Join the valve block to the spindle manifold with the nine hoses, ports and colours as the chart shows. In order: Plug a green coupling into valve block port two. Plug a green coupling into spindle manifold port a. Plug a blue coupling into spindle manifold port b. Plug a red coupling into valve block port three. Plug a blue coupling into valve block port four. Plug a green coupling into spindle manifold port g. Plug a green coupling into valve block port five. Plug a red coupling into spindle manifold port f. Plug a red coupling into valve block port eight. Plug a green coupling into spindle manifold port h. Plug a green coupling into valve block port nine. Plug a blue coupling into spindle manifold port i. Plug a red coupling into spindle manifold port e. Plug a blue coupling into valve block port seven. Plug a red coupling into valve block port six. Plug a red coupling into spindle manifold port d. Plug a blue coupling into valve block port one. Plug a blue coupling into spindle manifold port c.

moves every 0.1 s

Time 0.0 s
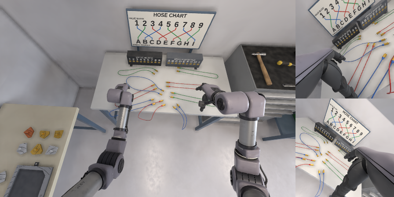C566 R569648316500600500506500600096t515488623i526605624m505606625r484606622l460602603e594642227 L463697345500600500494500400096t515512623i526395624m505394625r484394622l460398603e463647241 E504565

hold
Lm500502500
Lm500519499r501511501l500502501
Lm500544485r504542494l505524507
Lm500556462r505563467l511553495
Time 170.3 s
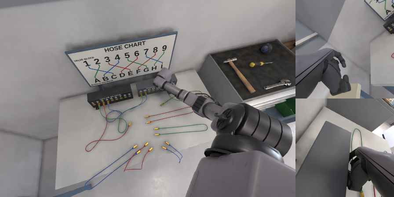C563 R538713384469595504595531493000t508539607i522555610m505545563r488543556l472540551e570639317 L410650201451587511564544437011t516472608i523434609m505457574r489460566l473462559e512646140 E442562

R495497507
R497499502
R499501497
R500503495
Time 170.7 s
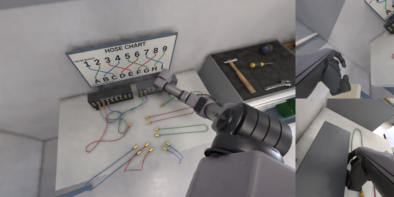C561 R534712381468595506594532493000t509538607i522555610m505545563r488543556l472540551e567638313 L403649201451586512563545437011t516472608i523434609m505457574r489460566l473462559e505645138 E442562

R501503494
R501503495
hold
hold
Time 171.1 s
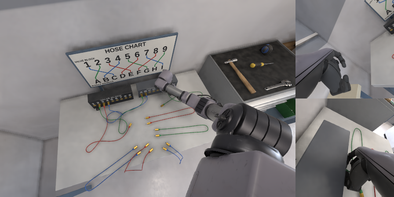C561 R534712381468594506594533493000t510538608i522555610m505545563r488543556l472540551e568638312 L403649201451586512563545437011t516472608i523434609m505457574r489460566l473462559e505645138 E442562

R500502496
Rt506514492i499485490
R500502497t502505498i500494497
R500501499t500499500i500500501
Ri500501500
Rt500499500
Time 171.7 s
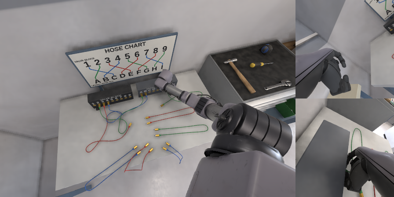C561 R534712381468595505594532493000t510535608i522556610m505545563r488543556l472540551e568638313 L403649201451586512563545437011t516472608i523434609m505457574r489460566l473462559e505645138 E442562

Ri500501500
Rt500497500i500503500
Rt502495500i500507499m500499503r500499503l500499502
Rt505494500m500499506r500499505l500499504
R500499500t505497500i501503499r500499505l500499504
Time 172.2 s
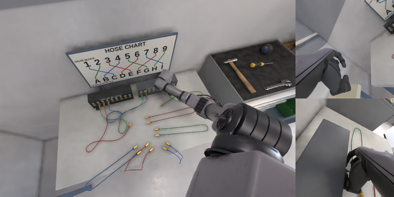C561 R534713381468595505594532493007t512531608i522562610m505544566r488542559l472539553e568638312 L403649201451586512563545437011t516472608i523434609m505457574r489460566l473462559e505645138 E442562

R501497500t503500501m500500506r500499505l500499505
R503492497i500499500m500500506r500499505l500499504
R505486493t501500500i500500501r500499504l500499504
R506482489500498500500t501497500i500503500l500499502
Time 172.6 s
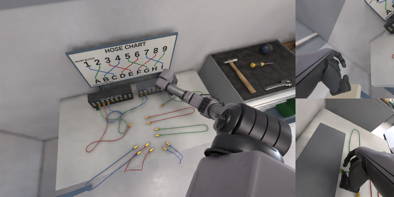C561 R535709379468595506594532493007t515531609i522562610m505544573r489541565l473538558e572637312 L403649201451586512563545437011t516472608i523434609m505457574r489460566l473462559e505645138 E442562

R507479485500496500500m500500501r500499501
R506480482501490499500
R504485480503483498500i500501500
R501491482505475498500
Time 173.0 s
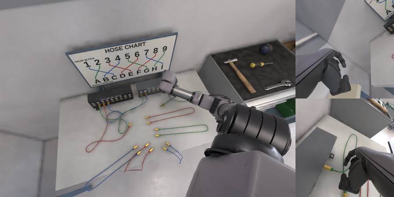C561 R537702372469595504595531507012t516528608i523565609m505544574r489540566l473538559e584634310 L403649201451586512563545437011t516472608i523434609m505457574r489460566l473462559e505645138 E442562

R499498485505470498500
R498502488506467497500
R497503488507463496500
R497503487507463497500
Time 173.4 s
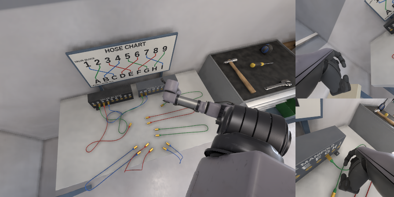C561 R537701367473596498582524551012t516528608i523565609m505544574r489540566l473538559e591635302 L403649201451586512563545437011t516472608i523434609m505457574r489460566l473462559e505645138 E442562

R497503488507464497500
R497503489507465497500
R497503488508463497500
R497503487508463497500
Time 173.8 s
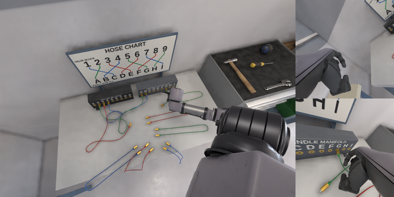C561 R536703361481598495540512591012t516528608i523565609m505544574r489540566l473538559e599633294 L403649201451586512563545437011t516472608i523434609m505457574r489460566l473462559e505645138 E442562

R497504488507465497500
R497504489506466498500
R497505490506467498500
R499508493505473498500
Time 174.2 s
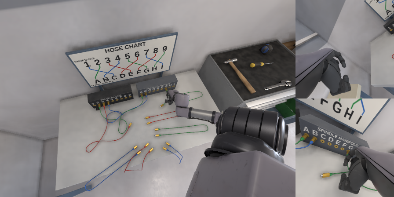C561 R535704357487599496499504600012t516528608i523565609m505544574r489540566l473538559e606629290 L403649201451586512563545437011t516472608i523434609m505457574r489460566l473462559e505645138 E442562

R498511497504482499500
R498513501502489500500
R499513504
R500511505500499500500
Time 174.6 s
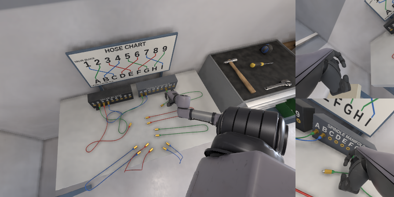C561 R534709357488599498480500598012t516528608i523565609m505544574r489540566l473538559e606630289 L403649201451586512563545437011t516472608i523434609m505457574r489460566l473462559e505645138 E442562

R500508504
R499504502
hold
hold
R500501500
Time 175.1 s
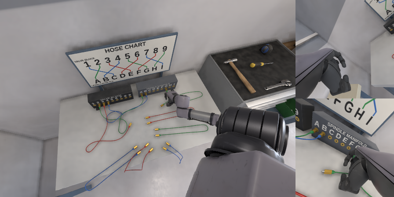C561 R534711358488599498480500598012t516528608i523565609m505544574r489540566l473538559e604631288 L403649201451586512563545437011t516472608i523434609m505457574r489460566l473462559e505645138 E442562

R498504499
R495508499
R490513498
R487518498500499500500
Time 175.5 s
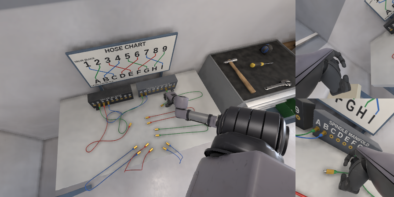C561 R532714357489599498480500598012t516528608i523565609m505544574r489540566l473538559e601635286 L403649201451586512563545437011t516472608i523434609m505457574r489460566l473462559e505645138 E442562

R487519497
R490517497
R494514498
R498511499
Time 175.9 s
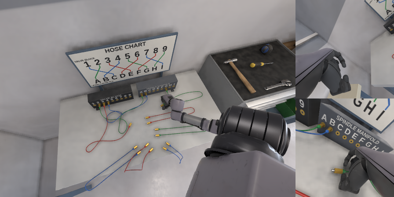C561 R528721356489599497479500598012t516528608i523565609m505544574r489540566l473538559e593640283 L403649201451586512563545437011t516472608i523434609m505457574r489460566l473462559e505645138 E442562

R500508500
R500504501
R500502500
hold
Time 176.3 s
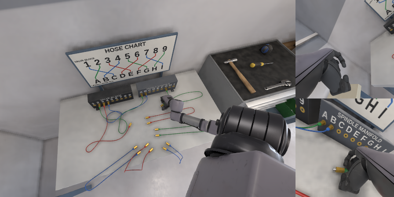C561 R528723356489599497479500598012t516528608i523565609m505544574r489540566l473538559e592641282 L403649201451586512563545437011t516472608i523434609m505457574r489460566l473462559e505645138 E442562

hold
Rt500504500i500497500
Rt500505500i500495500
hold
Ri500496501
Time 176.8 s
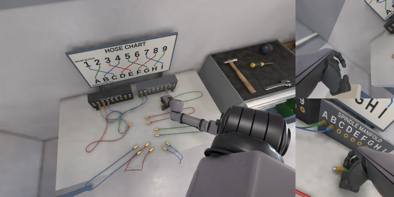C561 R528723356489599497479500598006t516532608i522561609m505544574r489540566l473538559e592641282 L403649201451586512563545437011t516472608i523434609m505457574r489460566l473462559e505645138 E442562

Ri500496501
Rt500501501i500496501
Rt500498500i500498500
Rt500502499i500498498
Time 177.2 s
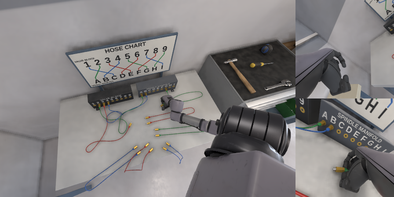C561 R528723357488599498479500598004t516532608i522558610m505544574r489540566l473538559e592641282 L403649201451586512563545437011t516472608i523434609m505457574r489460566l473462559e505645138 E442562

Rt501506497i500495496m500500497r500500497l500500498
Rt501509496i499492495
Rt501508497i499493497m500500497r500500497l500500497
Rt501505499i500496499m500500497r500500497
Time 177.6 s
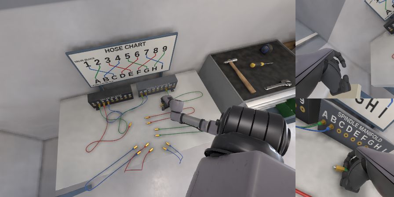C561 R528724356489599497479500598000t516534606i522555607m505544571r489540563l473538557e592641282 L403649201451586512563545437011t516472608i523434609m505457574r489460566l473462559e505645138 E442562

R500499500t501502500i500498500m500500497l500500498
R500498500m500500497r500500497l500500498
R500494500m500500497r500501497l500500498
R500489501t501504499i500496499m500500497l500501498
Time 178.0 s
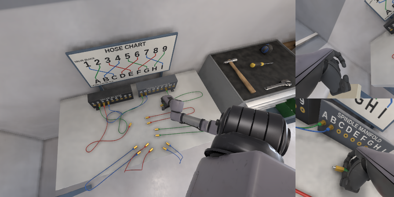C561 R528723356489599497479500598001t516534607i522556609m505544567r489540559l473538555e593641282 L403649201451586512563545437011t516472608i523434609m505457574r489460566l473462559e505645138 E442562

R498484500m500500497r500501498l500501498
R495479499t500504499r500501498
R488476496
R478475494m500501499r500501499l500501499
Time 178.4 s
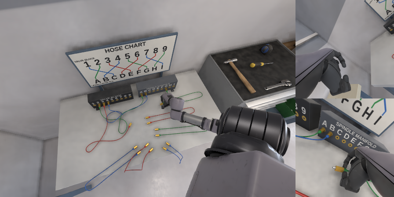C561 R526716356489599497479500598001t515534608i522556609m505544565r488541557l473538553e596639283 L403649201451586512563545437011t516472608i523434609m505457574r489460566l473462559e505645138 E442562

R474478493
R479485495
R488491497500499500500
R495496499
